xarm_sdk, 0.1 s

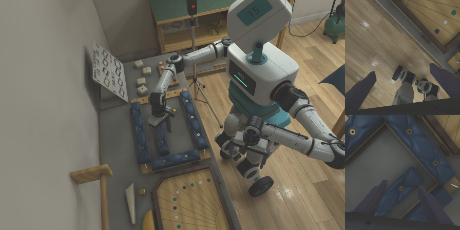R 574 -62 104, 3 11 -99, 91 40 7, 74. L 327 309 177, 0 0 -100, 60 -80 0, 128. Base. Camera 803 736 1242, -22 -61 -76, -89 45 -10
right.set_servo_cartesian([574.0, -61.6, 103.9, 175.7, -5.1, 114.2])
right.set_gripper_position(488)
left.set_servo_cartesian([326.7, 308.8, 177.1, -180.0, 0.2, 36.7])
left.set_gripper_position(850)
base.move(0.0, 0.0, 0.0)

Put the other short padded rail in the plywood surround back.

right.set_servo_cartesian([574.3, -97.0, 101.4, 178.5, -3.6, 96.2])
left.set_servo_cartesian([326.7, 308.9, 177.0, -179.9, 0.2, 36.7])
